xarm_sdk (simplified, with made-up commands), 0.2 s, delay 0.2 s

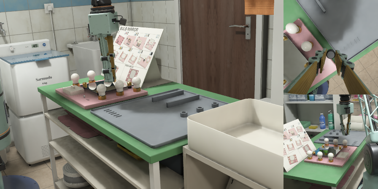R 443 -673 132, 1 -2 -100, -70 -71 1, 28. Base. Camera -161 -1902 430, 50 82 -27, 84 -53 -7
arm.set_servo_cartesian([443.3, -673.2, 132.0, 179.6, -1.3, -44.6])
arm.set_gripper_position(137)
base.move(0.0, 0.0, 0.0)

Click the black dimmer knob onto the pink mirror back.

arm.set_servo_cartesian([398.9, -581.3, 131.3, 180.0, 0.0, -44.6])
arm.set_gripper_position(89)
base.move(0.0, 0.2, 0.0)
